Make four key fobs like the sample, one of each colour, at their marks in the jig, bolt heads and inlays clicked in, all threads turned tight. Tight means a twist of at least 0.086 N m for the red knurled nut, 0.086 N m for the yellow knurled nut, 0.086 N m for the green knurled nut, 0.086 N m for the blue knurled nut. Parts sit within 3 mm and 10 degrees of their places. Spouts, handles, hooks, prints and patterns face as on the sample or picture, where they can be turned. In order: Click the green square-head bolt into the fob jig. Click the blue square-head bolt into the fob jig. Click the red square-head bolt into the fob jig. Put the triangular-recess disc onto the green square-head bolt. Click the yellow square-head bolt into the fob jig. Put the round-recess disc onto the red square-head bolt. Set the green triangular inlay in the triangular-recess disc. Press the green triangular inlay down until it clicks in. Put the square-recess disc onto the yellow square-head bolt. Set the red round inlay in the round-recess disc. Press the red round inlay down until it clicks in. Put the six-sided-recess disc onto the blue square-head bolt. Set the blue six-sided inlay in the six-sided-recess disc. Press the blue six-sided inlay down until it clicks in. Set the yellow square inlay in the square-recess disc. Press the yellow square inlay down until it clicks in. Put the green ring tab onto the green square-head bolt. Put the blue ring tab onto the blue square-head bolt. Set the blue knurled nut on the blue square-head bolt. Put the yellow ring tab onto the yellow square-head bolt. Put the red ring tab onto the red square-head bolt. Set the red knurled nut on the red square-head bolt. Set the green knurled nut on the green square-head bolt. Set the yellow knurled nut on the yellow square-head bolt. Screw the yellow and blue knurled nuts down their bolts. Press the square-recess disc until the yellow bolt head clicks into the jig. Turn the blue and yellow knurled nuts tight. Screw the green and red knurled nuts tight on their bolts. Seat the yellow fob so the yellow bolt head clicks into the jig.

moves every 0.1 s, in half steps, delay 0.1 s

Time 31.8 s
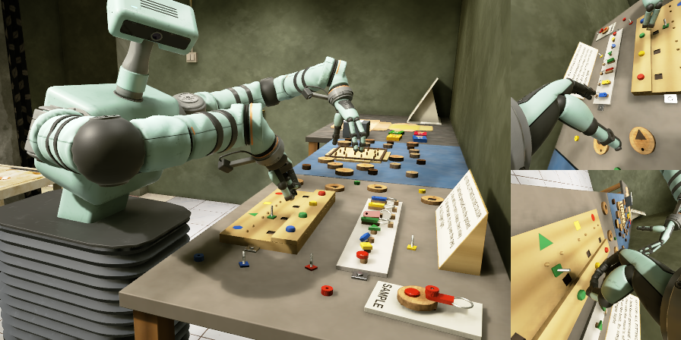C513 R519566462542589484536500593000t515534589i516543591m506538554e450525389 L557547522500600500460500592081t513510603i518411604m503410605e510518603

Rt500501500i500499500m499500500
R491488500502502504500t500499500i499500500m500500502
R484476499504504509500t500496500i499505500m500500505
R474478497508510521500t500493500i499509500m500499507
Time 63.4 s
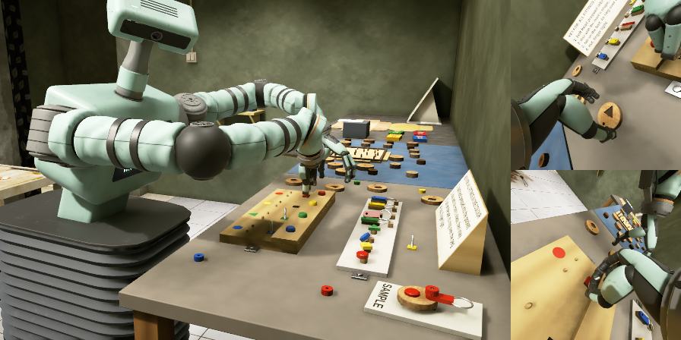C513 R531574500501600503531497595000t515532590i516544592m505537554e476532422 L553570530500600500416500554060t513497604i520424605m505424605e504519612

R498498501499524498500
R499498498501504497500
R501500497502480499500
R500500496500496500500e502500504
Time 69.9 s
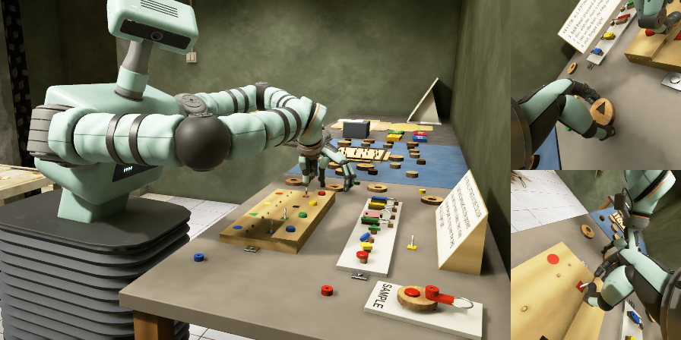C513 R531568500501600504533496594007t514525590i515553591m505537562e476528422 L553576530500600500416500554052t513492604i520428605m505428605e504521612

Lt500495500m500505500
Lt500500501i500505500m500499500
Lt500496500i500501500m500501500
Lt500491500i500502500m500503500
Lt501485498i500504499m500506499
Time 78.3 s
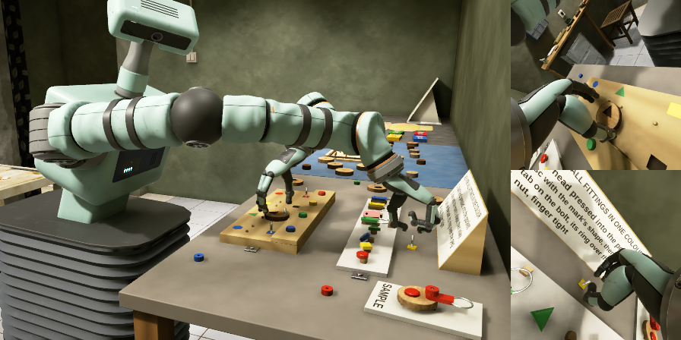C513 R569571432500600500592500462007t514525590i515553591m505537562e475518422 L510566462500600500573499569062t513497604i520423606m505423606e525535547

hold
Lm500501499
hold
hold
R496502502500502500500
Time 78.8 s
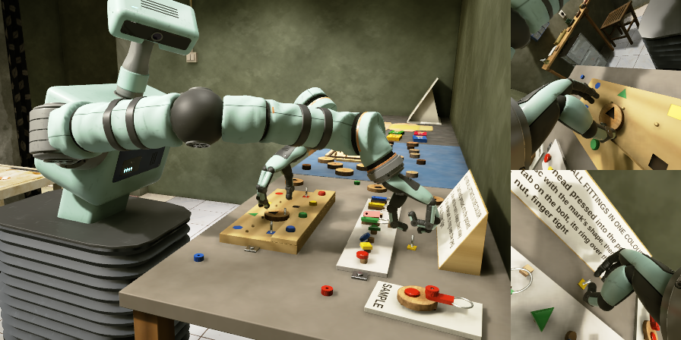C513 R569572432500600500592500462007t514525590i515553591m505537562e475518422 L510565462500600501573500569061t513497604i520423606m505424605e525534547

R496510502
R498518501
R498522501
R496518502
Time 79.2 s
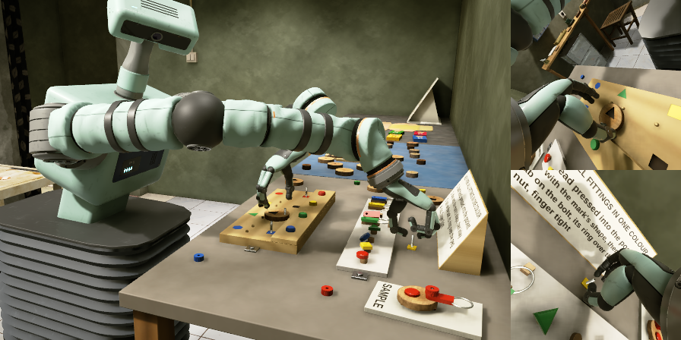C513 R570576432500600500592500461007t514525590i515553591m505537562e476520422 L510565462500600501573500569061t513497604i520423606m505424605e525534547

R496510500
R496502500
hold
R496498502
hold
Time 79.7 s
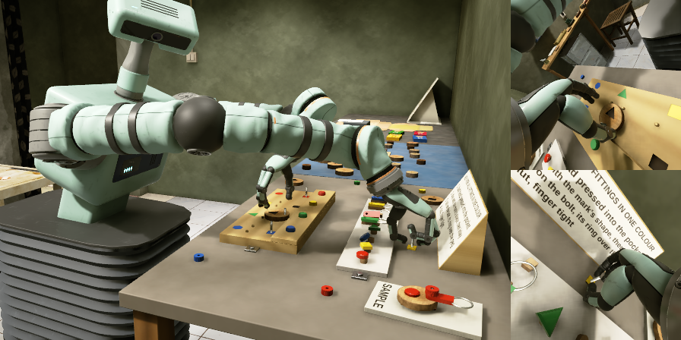C513 R570577432500600500592500461007t514525590i515553591m505537562e476521422 L510564462500600501573500569061t513497604i520423606m505424605e525534547

Rt500502500i500497500
Rt500504500i500495500
hold
Rt500503500i500495500
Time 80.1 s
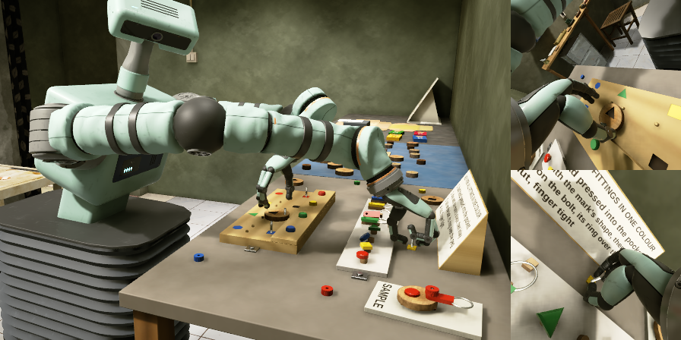C513 R570578432500600500592500461004t514527590i515551592m505537562e476521422 L510565462500600501573500569061t513497604i520423606m505424605e525534547

Rt500503500i500495500
Ri500495500
Rt500503500i500496499
Rt500499500i500499499
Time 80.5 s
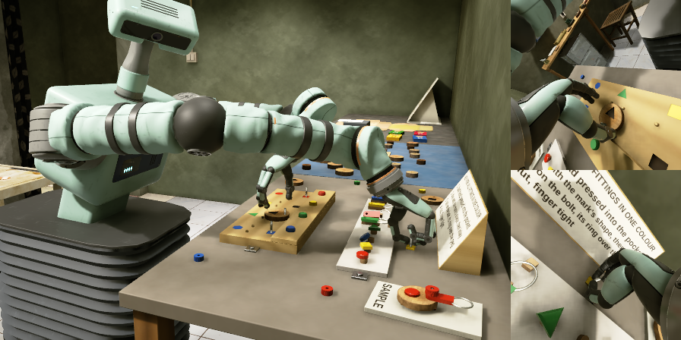C513 R570578432500600500592500461000t514530590i516545592m505537562e476521422 L510565462500600501573500569061t513497604i520423606m505424605e525534547

Rt501501499i501498499m500500499
Rm500500498
Rt500502499m500500497
Rt500502499i500498499
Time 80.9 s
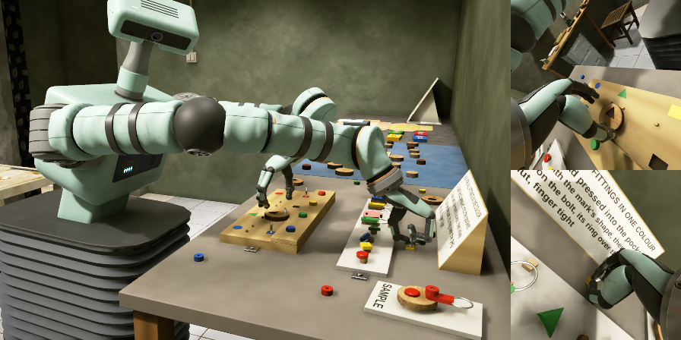C513 R570578432500600500592500461000t515530590i516544592m505537561e476521422 L510565462500600501573500569061t513497604i520423606m505424605e525534547

Rm500500498
hold
Rm500500499
L499494503500498500500
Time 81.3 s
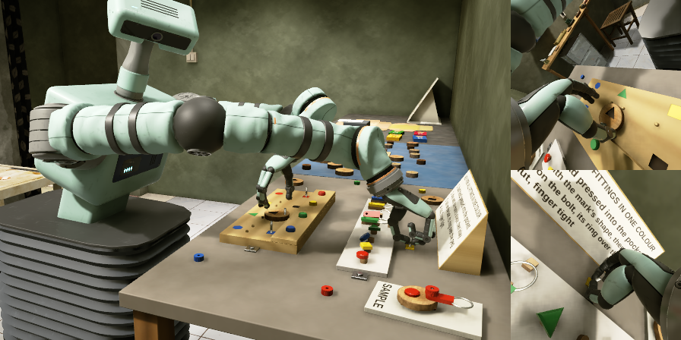C513 R570578432500600500592500461000t515531590i516544592m505537558e476521422 L510565462500600501573500569061t513497604i520423606m505424605e525534547

L503480507500494500500
R496492500 L514468515500486500500
R495476503500496500500 L532468533500472500500
R492460506500488500500 L552476553500458500500
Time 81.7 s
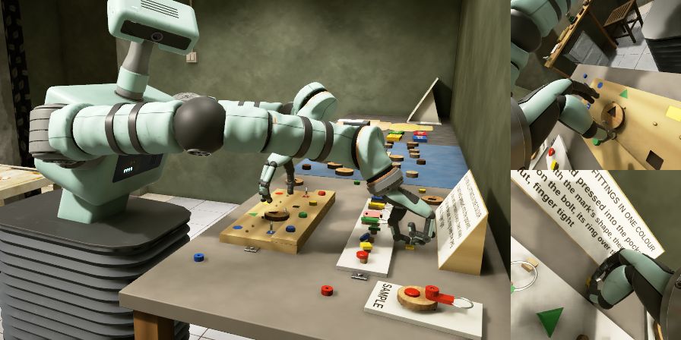C513 R570577432500600500592500461000t515531590i516544592m505537558e476521422 L512561464500600501569500573061t513497604i520423606m505424605e525532550

R480446519500474500500 L564486564500448500500
R465442533500460500500 L570494571500444500500
R448454549500452500500e471474458 L571496572500444500500e490484585
R436470564500446500500e471482458 L572496570500444500500
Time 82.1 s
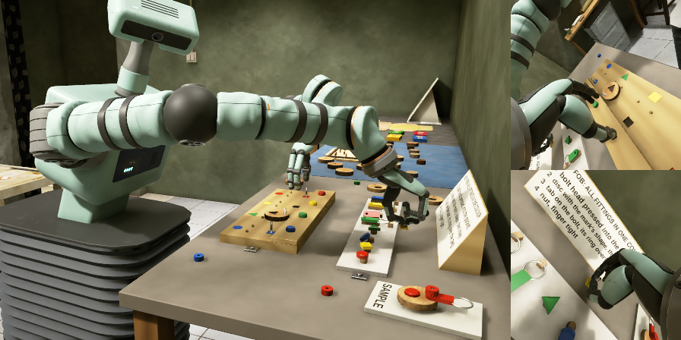C513 R565566437500600500599500483000t515531590i516544592m505537558e470514414 L528558479500600500532500595061t513497604i520423606m505424605e525528573

R429486570500446500500e473492462 L572496570500442500500
R429494570501446502500 L572498572502442499500
R429498570501444502500 L572498570502444499500
R429500570503444501500 L572498570502444499500
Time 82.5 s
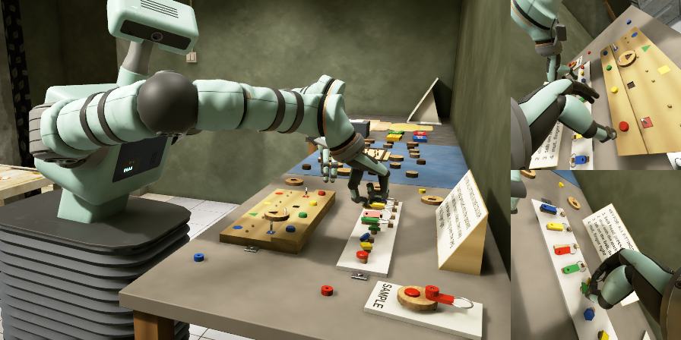C513 R552564451501600499598499519000t515531590i516544592m505537558e466512407 L542558493499600500494500600061t513497604i520423606m505424605e521525585

R429498570503446501500 L572496570501444497500
R428498572501446502500 L572496570501442497500
R428500572501444502500 L572496570500442500500
R429506570501446502500 L572498570500444500500
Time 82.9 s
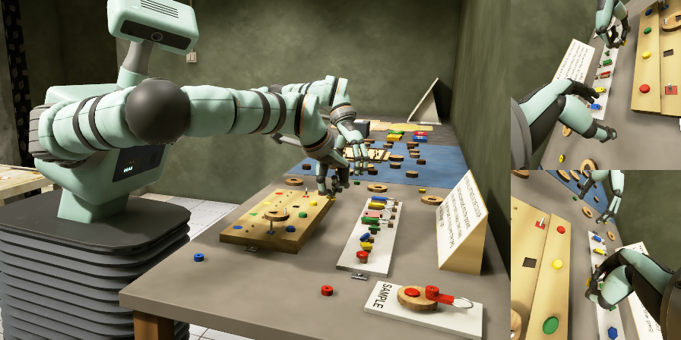C513 R537564466501600500582499557000t515531590i516544592m505537558e463514403 L559558508500600500452500588061t513497604i520423606m505424605e516522595

R438518561501450502500 L572504570502444499500
R450528549501458502500 L568512567502444499500
R467530529501468502500 L557530553501448497500
R484528512501478502500 L540542536501456497500
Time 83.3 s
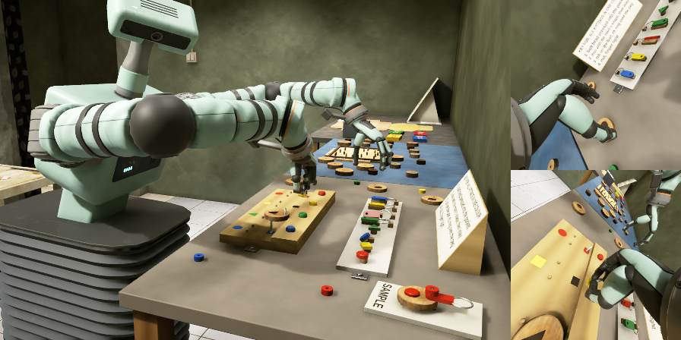C513 R525568479501600500556500583000t515531590i516544592m505537558e465520404 L575560524499600499420499560061t513497604i520423606m505424605e514521599

R493518503501488502500 L520542519502466499500
L505532506502476499500
L497516499
hold
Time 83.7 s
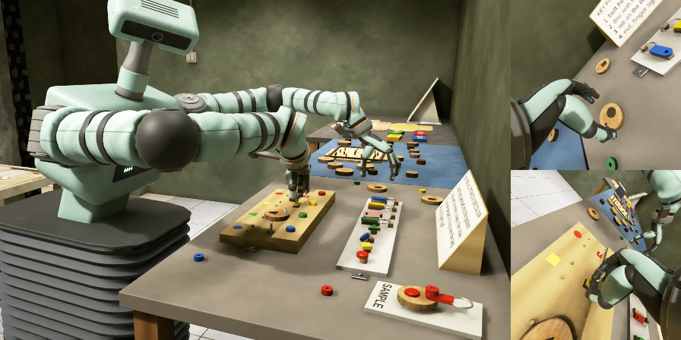C513 R523572481500600500547500588000t515531590i516544592m505537558e466524404 L581569530500600500406500535061t513497604i520423606m505424605e515523598

hold
L497496499
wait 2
R499496498
L496494497
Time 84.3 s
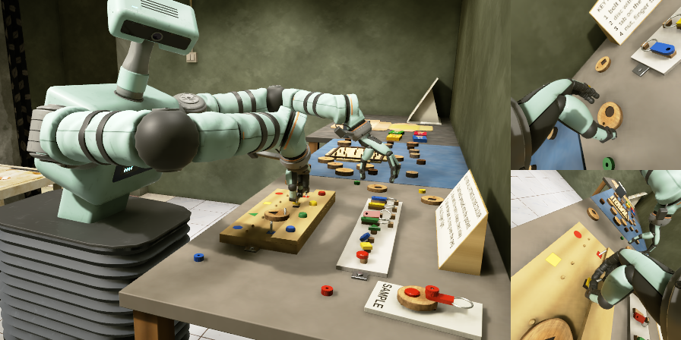C513 R523572481500600500547500588000t515531590i516544592m505537558e466524404 L581570529500600500406500535061t513497604i520423606m505424605e515523598

L496494497500498500500
hold
hold
R496498497502498495500t501503499i500497499m500500499e496502495
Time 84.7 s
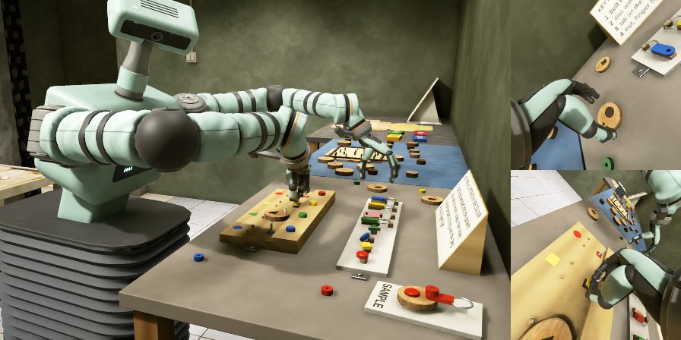C513 R523572481500600500547500588000t515531590i516544592m505537558e466524404 L581569529500600500406500534061t513497604i520423606m505424605e515523598

R495496498506496488500t501504498i500496498m500500498
R493496499505494487500t501505498i501496498m500500497
R496498500504496489500
R497498499m500500498
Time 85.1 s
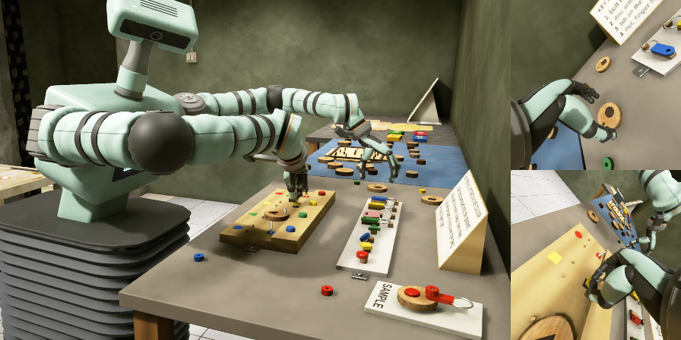C513 R523572481507600503544494589000t515531590i516544592m505537555e464525402 L581569529500600500406500534061t513497604i520423606m505424605e515523598

R497500499501500497500t500503499i500498498
R497500499t500502499m500500501
R497502499m500500502
R497502499i500497499
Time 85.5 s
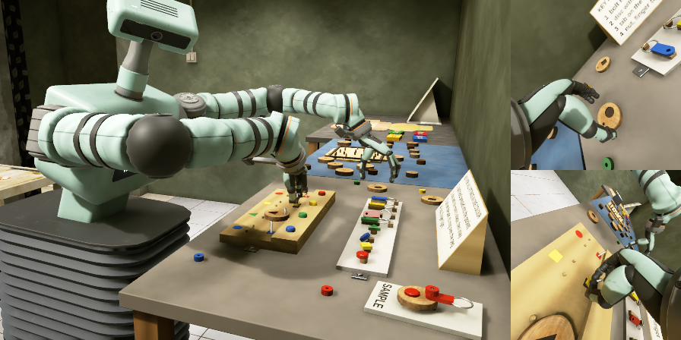C513 R523573481509600503544493589000t515531590i516544592m505537555e463526402 L581569529500600500406500534061t513497604i520423606m505424605e515523598

R496502500500498500500
R496502500500490500500
R496500500500488500500
R498498501500506500500
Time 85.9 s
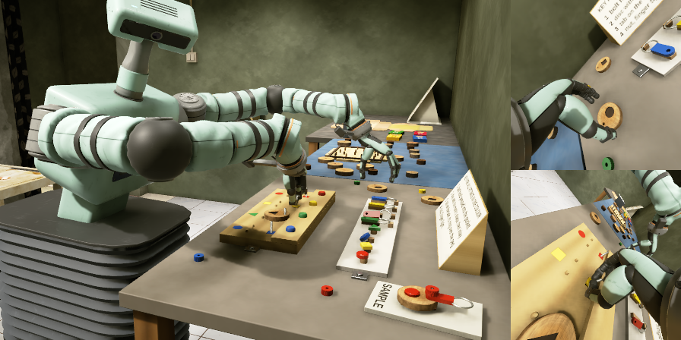C513 R523574481509600504540493591000t515531590i516544592m505537556e464527402 L581569529500600500406500534061t513497604i520423606m505424605e515523598

R499498503500522500500
R500498500500504500500
R499498498502482499500
R499498498502498499500
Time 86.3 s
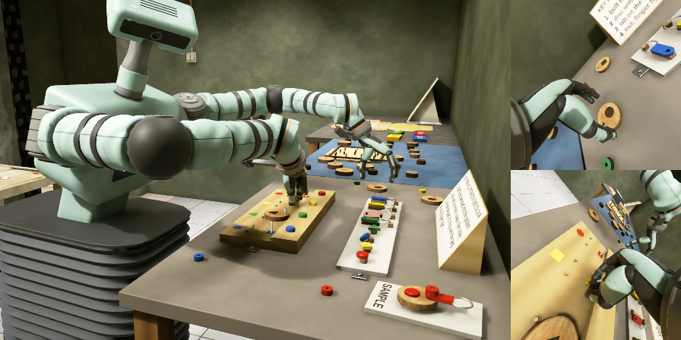C513 R523574481509600504543493590000t515530590i516543592m505537556e464526402 L581569529500600500406500534061t513497604i520423606m505424605e515523598

R498498496500518500500
R496496497500502500500
R495498498500480500500
R496500500500488500500i501497498e504504505
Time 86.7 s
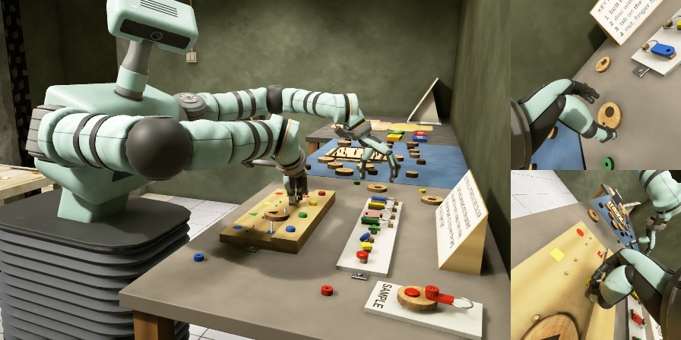C513 R523574481509600504543493590000t515531590i516544592m505537556e463526401 L581569529500600500406500534061t513497604i520423606m505424605e515523598

R498502501500508500500t501503499
R498506501
R497508499t500503499
R497514499t500504499m500500499
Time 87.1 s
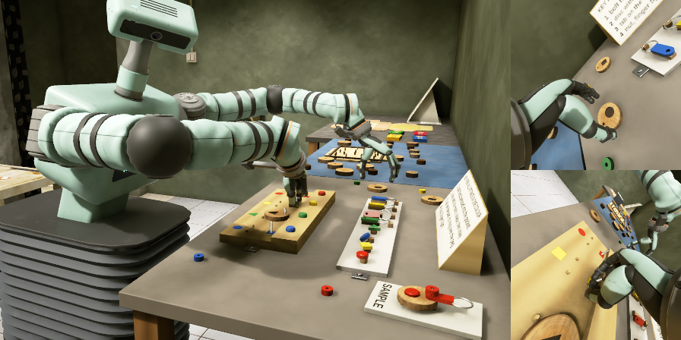C513 R523575481509600504543493590000t515531590i516543592m505537556e464526402 L581569529500600500406500534061t513497604i520423606m505424605e515523598

R497518499i500496498
R497520499m500500498
R497524499
R499526498t501505499m500501498
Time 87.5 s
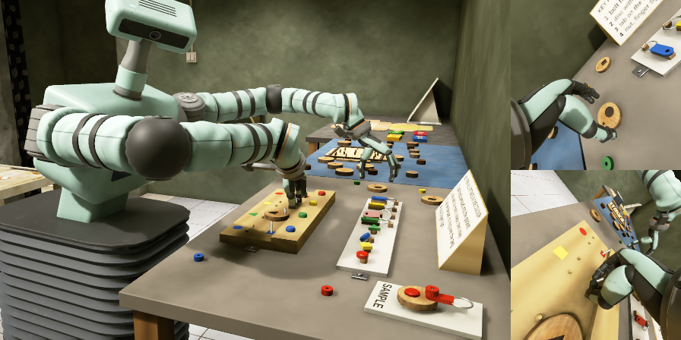C513 R523576481509599504543492590000t515530589i516544590m505537555e464527402 L581569529500600500406500534061t513497604i520423606m505424605e515523598

R499528498i501495499
hold
hold
R497520499
R497510499
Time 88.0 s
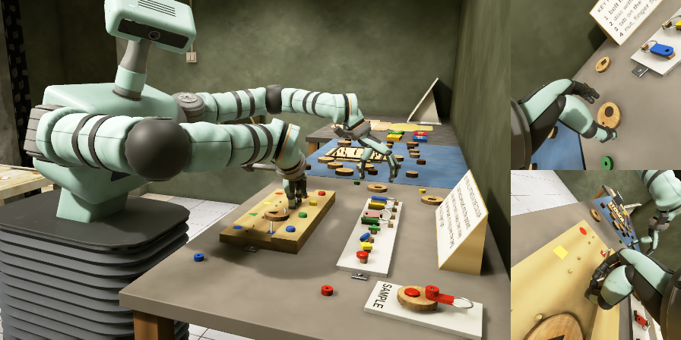C513 R523576481509599504544492590000t515530588i517544590m505538553e464527402 L581569529500600500406500534061t513497604i520423606m505424605e515523598

R497500499
R497494499
R497492499
R497494499t500505498
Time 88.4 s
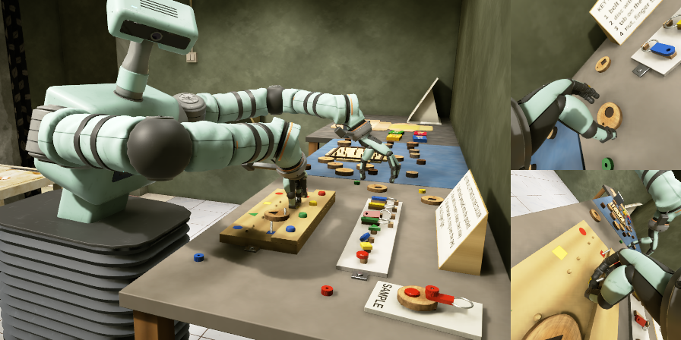C513 R523575481508600504543493590000t515530590i517543591m505538553e464527402 L581570529500600500406500534061t513497604i520423606m505424605e515523598

hold
Ri500495497
Rt500504498i500496497
Rt500501499i500499499
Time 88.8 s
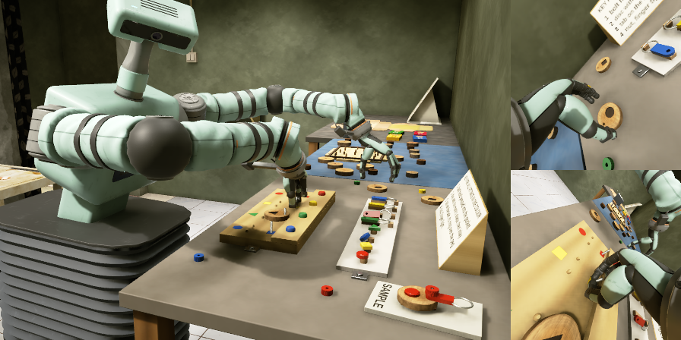C513 R523575481509600504543493590000t515531590i516543592m505538553e464526402 L581569529500600500406500534061t513497604i520423606m505424605e515523598

Rt500499500i500501500
Rt500498500
Rt500498500i500502500
Rt500497500i500503500
Rt500494500i500507500m500500501
Rt500496500i500508500m500499504
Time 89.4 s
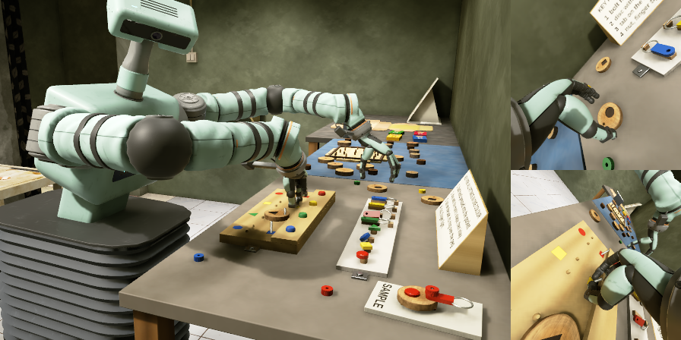C513 R523575481509600504543493590002t515528590i516546592m505538553e463526402 L581569529500600500406500534061t513497604i520423606m505424605e515523598

Rt500499500i499506500m500500505
Rm500500505
R497496499m500500505
R497490499m500499504
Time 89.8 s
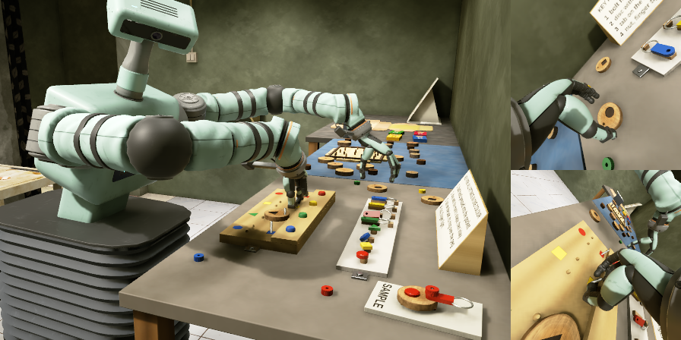C513 R523575481509600504543493590007t515525591i515553592m505538558e464526402 L581569529500600500406500534061t513497604i520423606m505424605e515523598

R497482499m500499503
R497474499
R498470501
R496474502
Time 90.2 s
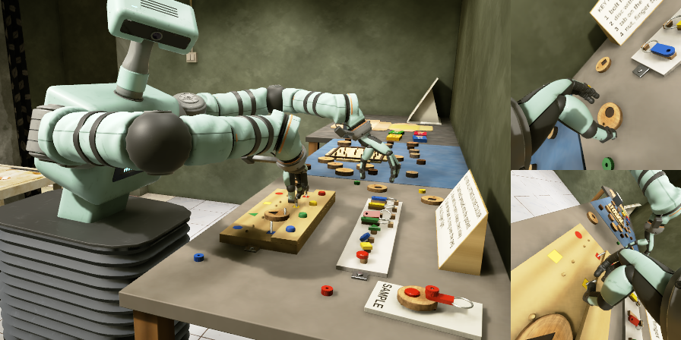C513 R523570481509600504543493590007t515526590i515553592m505537562e463524402 L581569529500600500406500534061t513497604i520423606m505424605e515523598

R497480499
hold
R497496499
hold
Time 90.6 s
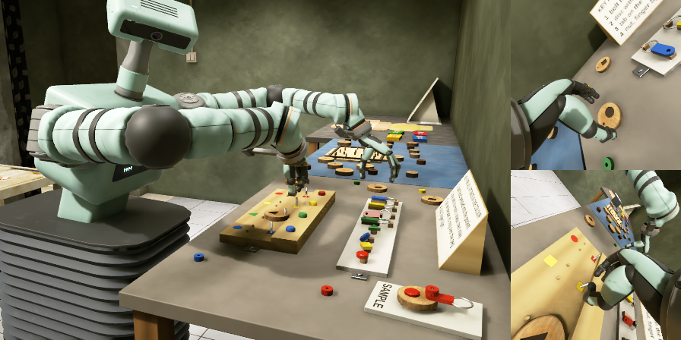C513 R523568481509600504543493590007t515526590i515553592m505537562e463523402 L581569529500600500406500534061t513497604i520423606m505424605e515523598

hold
Rt500500501i500501501m500500501
Rt500495506i499508508m499501510
Rt499481514i500522514m499510528
Rt500470512i503529510m499535539
Rt500471506i506525503m500546532
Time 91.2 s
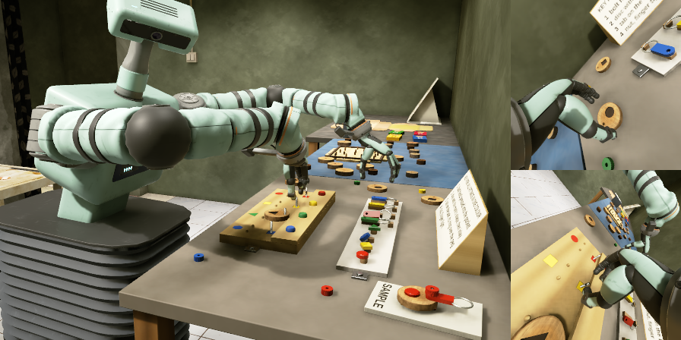C513 R523568481509600504543493590028t515515601i514570604m504540582e463523402 L581569529500600500406500534061t513497604i520423606m505424605e515523598

Rt498482500m501541515
Rt498491498i503506499m501524502
Rm501511499
hold
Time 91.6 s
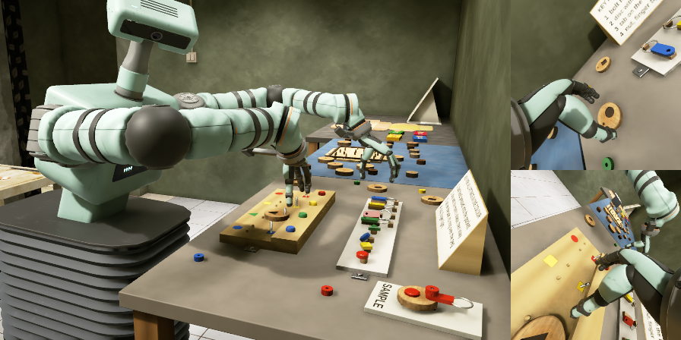C513 R523568481509600504543493590081t513490603i520589604m505588605e463523402 L581569529500600500406500534061t513497604i520423606m505424605e515523598

hold
hold
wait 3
R504478494500506500500t500511502i500495501m500494500 L497496499500492500500
R512462483498514501500t500517502i500489501m500489500 L497496499500482500500
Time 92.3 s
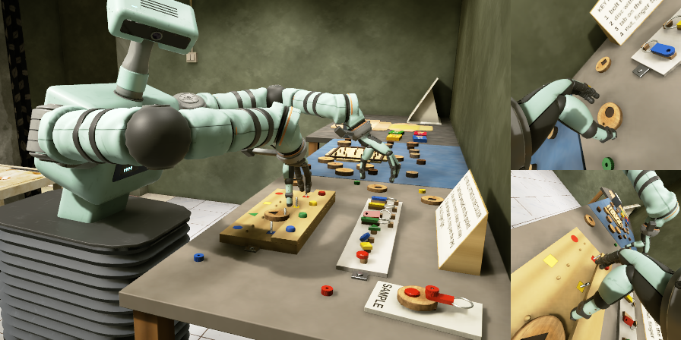C513 R523568481509600504544493590081t513490603i520589604m505589605e463523402 L581569529500600500406500534061t513497604i520423606m505424605e515523598

R531464463499526503500t500516501i500487500m500488500 L497496499499472498500
R550474442500536504500t500512500i500489500m500488500 L497496499501468497500
R564484427500544504500t500511500i500489500m500488500 L497498499502472499500
R571494421498548505500t500511500i500487500m500488500e503486507 L497496499500480500500
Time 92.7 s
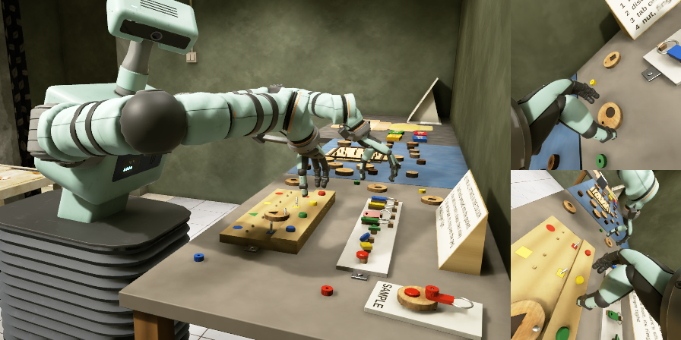C513 R532561471506600502563495578054t513508605i520574605m505575605e462518401 L581569529501600500401501514061t513497604i520423606m505424605e516523596

R573498420498550505500t500506500i500488500m500488500e509486514 L497496499500490500500
R573498420500550504500t500504500i500495500m500495500
R565502428500546504500t500500499m500498500
R553510439499540503500t500504499i500498499m500499499
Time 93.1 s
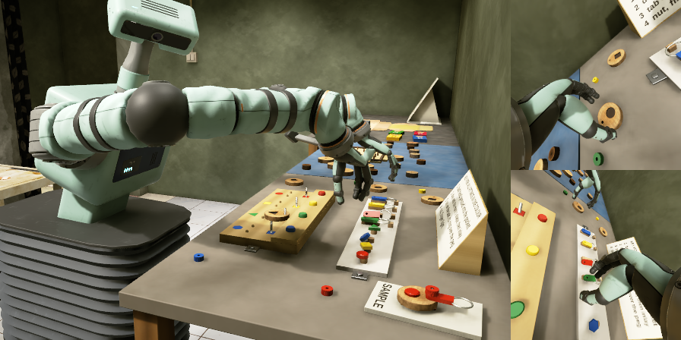C513 R550562452501600500589499546034t513516604i520562605m505563605e464515404 L581569529500600500400500507061t513497604i520423606m505424605e517523595

R535518458500530500500t500501500i500498500m500498500
R520522477500520500500t500501500m500499500
R506514490500510500500t500505500i500497500m500497500
Rt500501500i500499500m500499500
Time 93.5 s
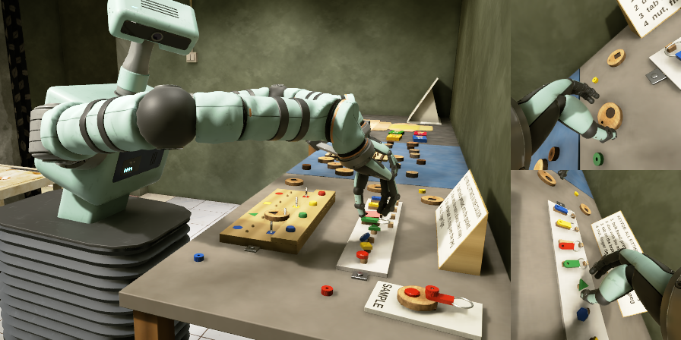C513 R555566446500600501595500532031t513518604i520560605m505562605e466516406 L581569529500600500400500507061t513497604i520423606m505424605e517523595

Ri500501500
hold
Ri500501500 L497498499
L497504499e505500491
L497512499
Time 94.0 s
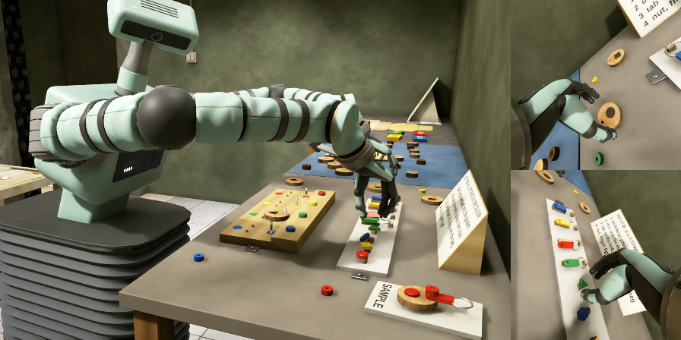C513 R555566445500600501595500531029t513519604i520561605m505560605e466517406 L581569529500600500400500507061t513497604i520423606m505424605e517523595

L497516499
L498522501
L498518501
L497510499
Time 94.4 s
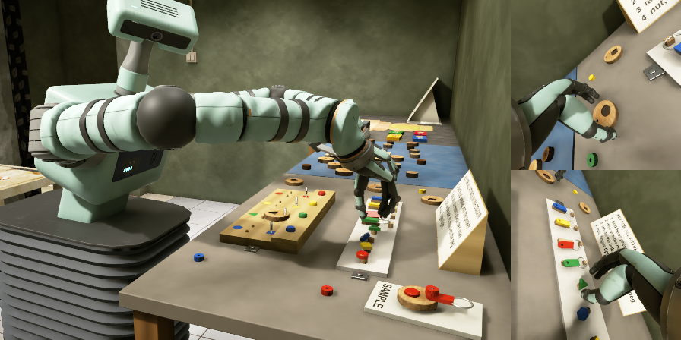C513 R555566445500600501595500531029t513519604i520560605m505560605e466517406 L581575529500600500400500507061t513497604i520423606m505424605e517524595

L497502499
hold
hold
Lt500497500i500502500m500503500
Lt500495500i500504500m500505500
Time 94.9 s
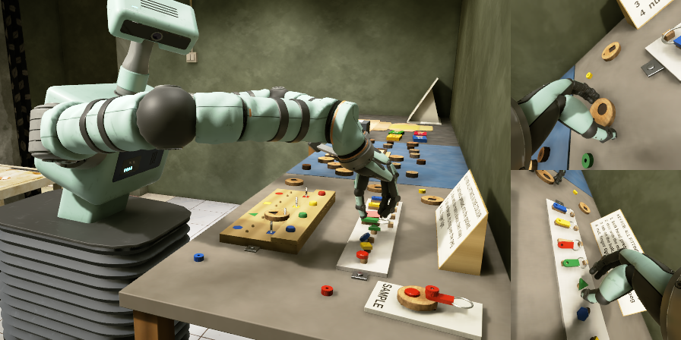C513 R555566445500600500595500531029t513519604i520560605m505560605e466516406 L581576529500600500400500507061t513497604i520423606m505424605e517524594

Lt500495500m500505500
Lt500495500i500504500m500505500
Lt500495500i500504500m500505500
Li500504500m500505500
